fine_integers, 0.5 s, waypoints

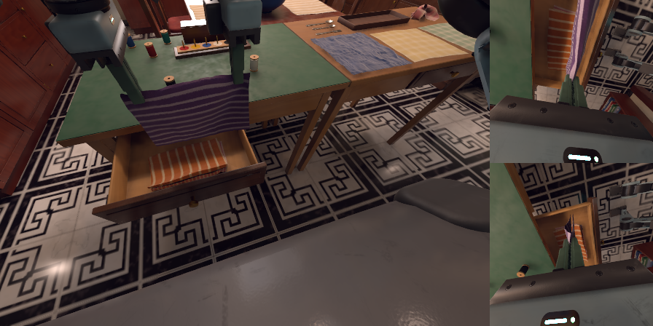R 546 -103 956, -1 0 -100, -100 1 1, 2. L 543 91 954, -1 1 -100, -100 0 1, 2. Base. Camera 226 -20 1139, 52 -16 -84, -30 -96 0
54596,-10308,95555,22126,-22243,-138,202,54255,9125,95352,-22215,22195,171,203,0,0,0

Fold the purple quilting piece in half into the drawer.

56588,-8687,95045,22127,-22246,-134,67,56166,10825,94845,-22214,22196,173,0,-6,1,0
